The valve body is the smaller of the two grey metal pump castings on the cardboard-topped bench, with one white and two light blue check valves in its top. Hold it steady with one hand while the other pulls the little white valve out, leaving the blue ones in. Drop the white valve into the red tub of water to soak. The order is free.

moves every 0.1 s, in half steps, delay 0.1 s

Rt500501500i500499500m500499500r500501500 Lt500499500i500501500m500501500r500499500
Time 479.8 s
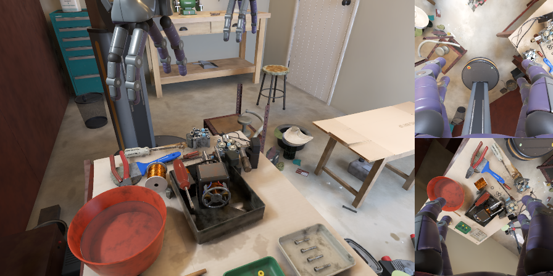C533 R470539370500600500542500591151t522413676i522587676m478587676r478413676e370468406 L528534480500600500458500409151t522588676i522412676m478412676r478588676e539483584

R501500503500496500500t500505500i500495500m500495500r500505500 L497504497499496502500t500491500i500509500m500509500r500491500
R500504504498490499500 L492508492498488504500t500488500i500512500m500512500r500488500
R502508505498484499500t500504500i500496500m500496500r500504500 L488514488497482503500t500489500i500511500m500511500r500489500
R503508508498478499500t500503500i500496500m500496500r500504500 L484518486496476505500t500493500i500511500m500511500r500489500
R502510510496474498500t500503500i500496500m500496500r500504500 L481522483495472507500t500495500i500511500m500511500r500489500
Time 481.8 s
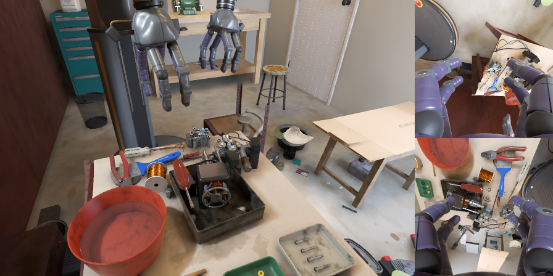C533 R474551379508599492447512584112t522434676i522564676m478564676r478436676e366468408 L506559459488596474562487423095t522557676i522443676m478443676r478557676e539500580

R504514511496468498500t500504500i500496500m500496500r500504500 L477526479494466508500
R504512511495470498500t500504500i500496500m500496500r500504500 L477526479494466508500
R502512510496470498500t500504500i500496500m500496500r500504500 L475528478492468508500
R502512510496468498500t500503500i500496500m500496500r500504500 L475528478492468508500
R504514511496468498500t500503500i500496500m500496500r500504500 L477526479494466508500
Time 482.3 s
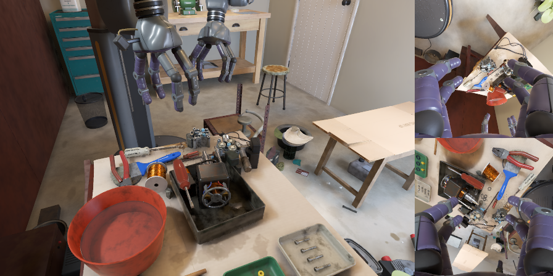C533 R475554382512599491427515566101t522439676i522559676m478559676r478441676e365467409 L500566453490593465582488445095t522557676i522443676m478443676r478557676e538504578

R504514511496470498500t500503500i500496500m500496500r500504500 L477526479494466508500
R504514511496470498500t500504500i500495500m500495500r500505500 L477528479494466508500e496510485
R502512510496468498500t500504500i500495500m500495500r500505500 L477528479494466508500
R502512510496468498500t500504500i500495500m500495500r500505500 L475526478493466506500
R504512511496470498500t500503500i500495500m500495500r500505500 L474526480493466506500
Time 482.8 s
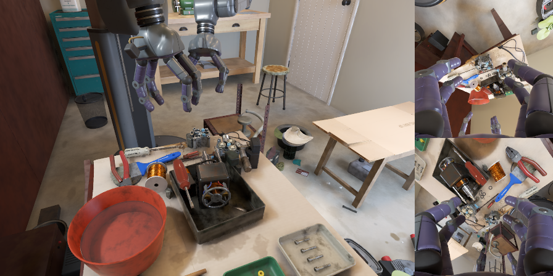C533 R476558384516598492410518540089t522444676i522553676m478553676r478447676e365467409 L494573447495591458597494475095t522557676i522443676m478443676r478557676e536508573

R504514511496470498500t500504500i500495500m500495500r500505500 L477530477494466508500
R504514511496470498500t500504500i500495500m500495500r500505500 L479534473494466508500
R504514511496470498500t500505500i500495500m500495500r500505500 L485550469496474505500
R504512511496470498500t500505500i500495500m500495500r500505500 L493568462497488503500
R503510508496474498500t500505500i500495500m500495500r500505500 L497572462
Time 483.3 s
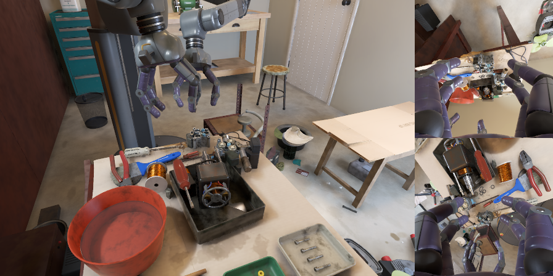C533 R477562387519598493402520509074t522451676i522545676m478545676r478455676e364468409 L488585439503589454600500507095t522557676i522443676m478443676r478557676e532515565

R501508507498478499500t500505500i500495500m500495500r500505500 L501562468e481524470
R502506505498484499500t500505500i500495500m500495500r500505500 L504546476e486514477
R503504503498488499500t500505500i500495500m500495500r500505500 L503532484
R501502503t500505500i500494500m500494500r500506500 L500518491
Rt500506500i500494500m500494500r500506500 L501506498
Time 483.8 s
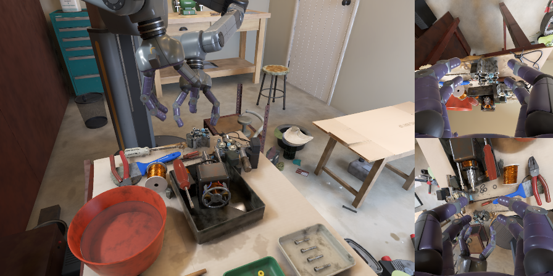C533 R478565389521598495403520491059t522459676i522537676m478537676r478462676e364469409 L488599431503588453600500507095t522557676i522443676m478443676r478557676e527521558

Rt500506500i500494500m500494500r500506500
Rt500506500i500494500m500494500r500506500
Rt500506500i500494500m500494500r500506500
Rt500506500i500494500m500494500r500506500
Rt500506500i500494500m500494500r500506500
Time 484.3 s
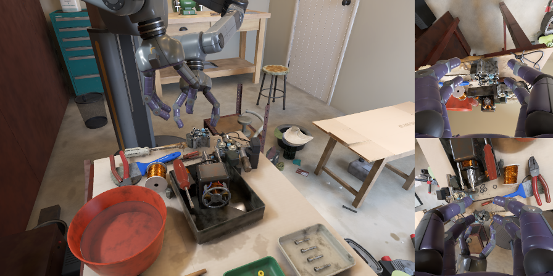C533 R478565389521598495403521491043t522468676i522529676m478529676r478471676e364469409 L488599431503588453600500507095t522557676i522443676m478443676r478557676e527522558

Rt500506500i500494500m500494500r500506500
Rt500506500i500494500m500494500r500506500
Rt500506500i500494500m500494500r500506500
Rt500506500i500494500m500494500r500506500
Rt500506500i500494500m500494500r500506500
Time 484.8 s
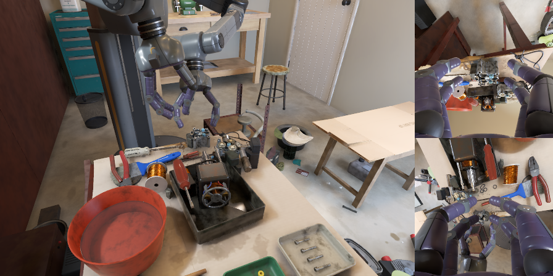C533 R478564389521598495403521492022t522478676i522519676m478519676r478481676e364469409 L488599431503588453600500507095t522557676i522443676m478443676r478557676e527522558

Rt500506500i500494500m500494500r500506500
Rt500506500i500494500m500494500r500506500
Rt500506500i500494500m500494500r500506500
Rt500506500i500494500m500494500r500506500
Rt500506500i500494500m500494500r500506500
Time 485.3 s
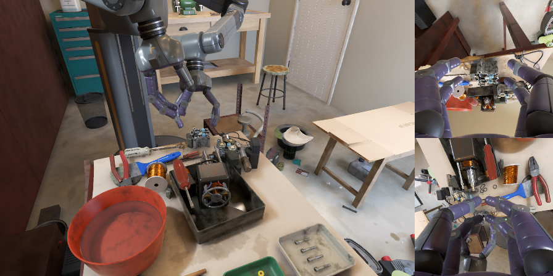C533 R478564389521598495403521492003t522488676i522511676m478511676r478489676e364469409 L488599431503588453600500507095t522557676i522443676m478443676r478557676e527522558

Rt500501499i500498499m500498499r500502499 L499504497
Rt500510495i500485493m500485493r500515493 L501514494
Rt500521489i500470483m500469483r500531483 L501526487
Rt500523488i500468481m500467481r500533481 L499534482
Rt500515493i500478488m500477488r500523488 L498532484
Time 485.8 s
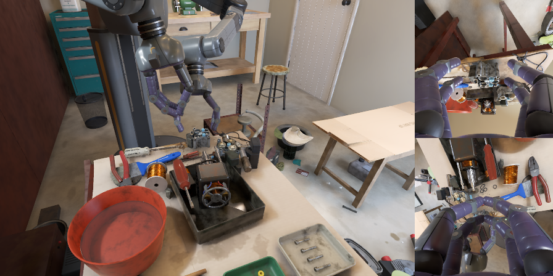C533 R478564389521598495403521492000t522493675i522506675m478506676r478494676e364469409 L488603429503588453600500507095t522557676i522443676m478443676r478557676e526523557

Rt500508496i500487494m500487493r500513493 L502520490
Rt500501499i500497498m500497498r500503498 L502508496
Rt500500499i500497499 L500502500
Ri500497499m500497498r500503498
Lt500498501
Lt500490501i500508500m500508500r500492500
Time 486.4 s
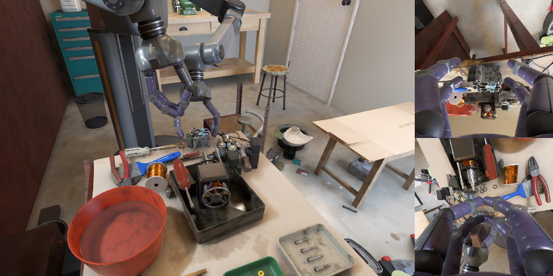C533 R478564389521598495403521492000t522491675i522507676m478508675r478492675e364469409 L488607427503588453600500507096t522558676i522443676m478443676r478557676e524525554

Lt500487500i500511500m500511500r500489500
Li500511500m500511500r500489500
Lt500489500i500512500m500512500r500488500
Lt500488500i500512500m500512500r500488500
Lt500498499i500504499m500505499r500495499
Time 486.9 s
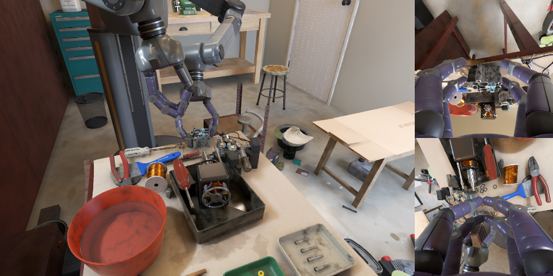C533 R478565389521598495403521492000t522491675i522507676m478508675r478492675e364469409 L488607427503588453600500507066t522542676i522457676m478454677r478546677e524525554

Lt500491497i500516496m500521496r500479496
Lt500480494i500531490m500539489r500461489
Rm500497499r500503499 Lt500472490i500540484m500549482r500451482
Lt500481493i500528489r500453483
Lt500516506i500476509m500509500r500491500
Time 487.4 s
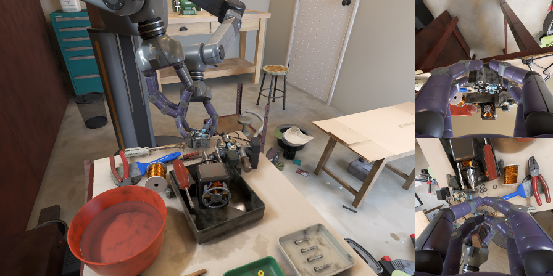C533 R478565389521598495403521492000t522491675i522507676m478508675r478492675e364469409 L488607427503588453600500507001t522515668i522495664m478458676r478543675e524525554

Li500468513m500510501r500490501
Lm500512500r500488500
Lm500514499r500485499
Lm500516498r500483498
Lm500518497r500482498
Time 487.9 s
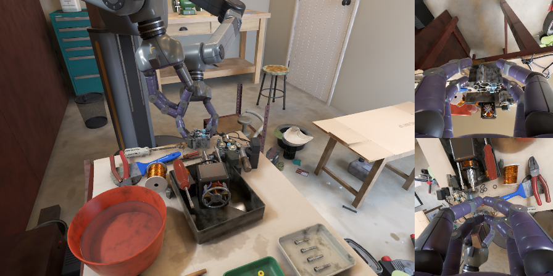C533 R478564389521598495403521492000t522491675i522507676m478508675r478492675e364469409 L488607427503588453600500507048t522534676i522467676m478457677r478544677e524525554

Li500499500m500519497r500480497
Lm500521497r500479497
Lm500523496r500477496
R504508511498500499500 Lm500524495r500476495
R509522524496502498500 Lm500526495r500474495
R515540540493504497500 Lm500527494r500473494
R521554551490504498500 Lm500529494r500472494
R524562561488506497500 Lm500530493r500470493
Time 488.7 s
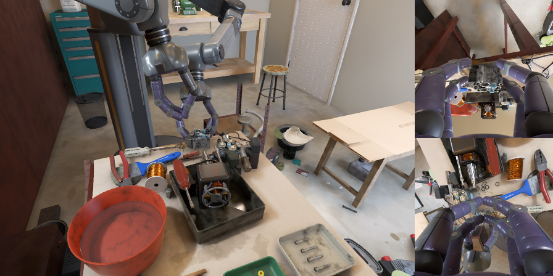C533 R481571395522597490403522492000t522491675i522507676m478508675r478492675e365471407 L488607427503588453600500507050t522535676i522466676m478457677r478543677e524525555

R528570567486506496500 Lm500531492r500469492
R527572562486506496500 Lm500533491r500467492
R526568551486504496500 Lm500534491r500466491
R522560536487502499500 Lm500535490r500465490
R516550524489500500500 Lm500537489r500463490
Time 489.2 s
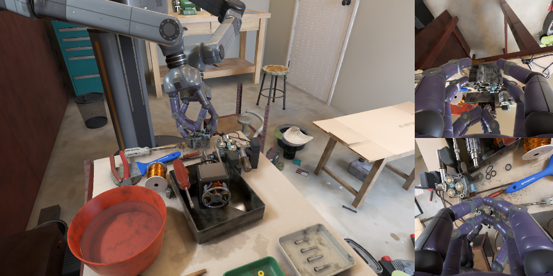C533 R488590410524594478403524494000t522491675i522507676m478508675r478492675e373493402 L488607427503588453600500507050t522535676i522466676m478457677r478543677e524525554

R511536516492500499500 Lm500538489r500462489
R505520509 Lm500539488r500461488
R502508505 Lm500541487r500459488
Lm500542487r500458487
Lm500543486r500457486
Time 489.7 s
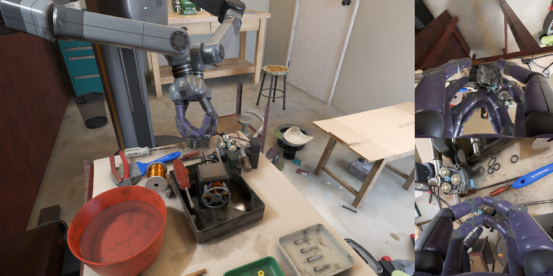C533 R490597413525593474403524493000t522491675i522507676m478508675r478492675e376505402 L488607427503588453600500507050t522535676i522466676m478457677r478543677e524525554

Lm500544485r500456485
Lm500545484r500455485
R500502500 Lm500546484r500453484
R500504500 Lm500547483r500452483
R498506499 Lm500548483
R498508499
R502508501
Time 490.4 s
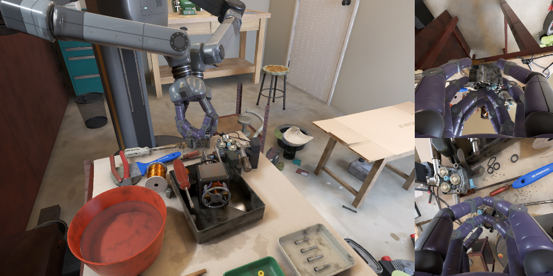C533 R490597412525593474403524493000t522491675i522507676m478507675r478492675e376505402 L488607427503588453600500507050t522535676i522466676m478458677r478542677e524525554

R508506501
R513506501
R515506500 Lm500548483
R515506500m500497499
R516508498 L496500498500500500500
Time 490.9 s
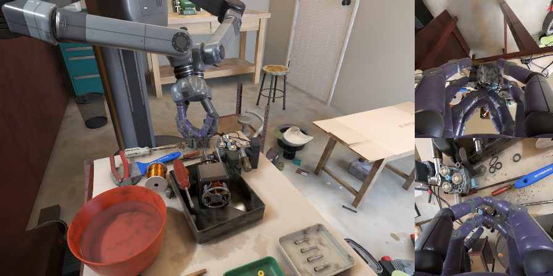C533 R492597413524594474403523493000t522491675i522507676m478509675r478493675e377507402 L489607427504588453600500507050t522535676i522466676m478458677r478543677e524525554

R518508499
R520508500m500494499 Lr500451483
R516510498499500493500
R510510498497498486500m500491498r500502499
R503510497498496480500m500490498
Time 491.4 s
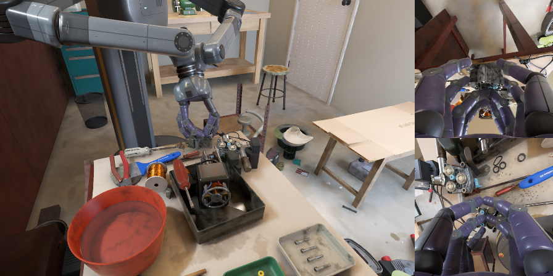C533 R494597413526593475403525492000t522491675i522507676m478513675r478495674e378510403 L489607427504588453600500509050t522535676i522466676m478460677r478545677e524525554

R502510496499496478500
R503510497499496478500m500490499r500502500
R503510497499496478500
R503510497499496478500
R503512497499496478500r500503499
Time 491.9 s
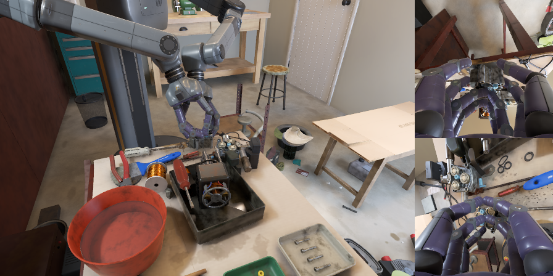C533 R493597413543587476410541487000t522491675i522507676m478511675r478494675e373496402 L489607427505588453600500509050t522535676i522466676m478461677r478545677e524525554

R505512498499498478500
R506510496501498478500
R503508497501498483500
R501500498
R500494496504502502500
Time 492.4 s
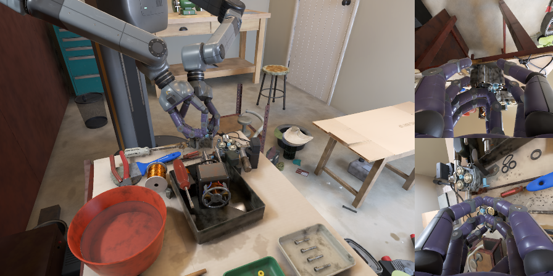C533 R492597413556580478417554484000t522491675i522507676m478509676r478494675e370484403 L489607427505588453600500509050t522535676i522466676m478461677r478546677e524525554

R496488494511506516500
R496484494512508523500 L493500501
R500482496508506527500r500504498
R505478498502506529500r500504498
R506476496499506532500 L500500500
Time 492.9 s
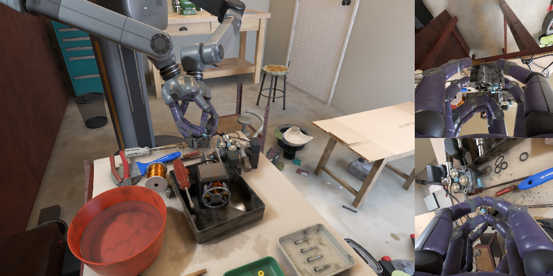C533 R491593412539590482408538492000t522491675i522507676m478508676r478493676e371486403 L488607427504588453600500507050t522535676i522466676m478461677r478545677e524525554

R504476495499506532500m500495497r500504498
R503476497499506532500
R503478497499506532500
R503482497499506528500m500495498
R503486497497504521500r500503498
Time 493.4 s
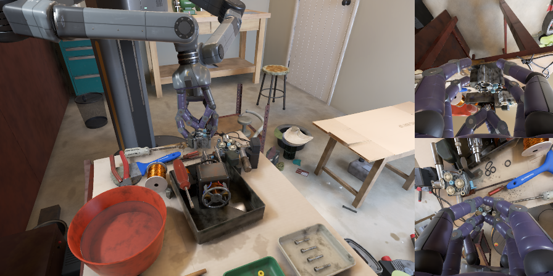C533 R491587411510598482401510498000t522491675i522507676m478509676r478493675e379509402 L488607427504588453600500507050t522535676i522466676m478461677r478545677e524525554

Rr500503499
Rm500495498
Rm500496498
hold
Rt500499501i500500499m500499500r500501500
Rt500486505i500519506m500518506r500482506
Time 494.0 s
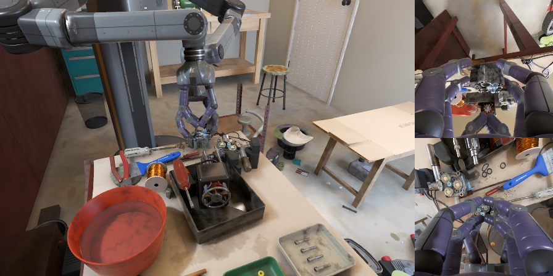C533 R491586410504598481400504499000t522490675i522507676m478508676r478492675e384516403 L488607427504588453600500507050t522535676i522466676m478461677r478545677e524525554

Rt500455508i500537508m500537507r500453508
Rt500439503i500561504m500569502r500438504
Rt500445497i500557498m500563495r500445497
Rt500466493i500540494r500463493
Rt500482495i500524493m500518494r500478493
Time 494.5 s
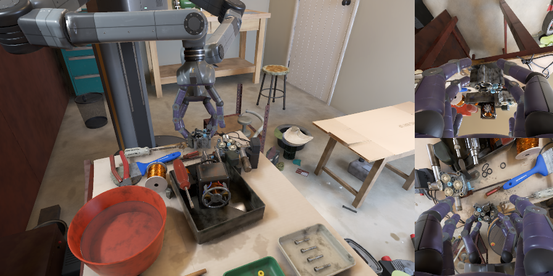C533 R491586410504598481400504499129t522423680i522572682m478578680r478427681e384516403 L488607427504588453600500507050t522535676i522466676m478461677r478545677e524525554

Rt500491497r500489496
Rm500502499
Rt500501499i500502499m500499499r500499499
Rt500514500i500492500m500490500r500509500
Rt500514500i500488500m500488500r500512500
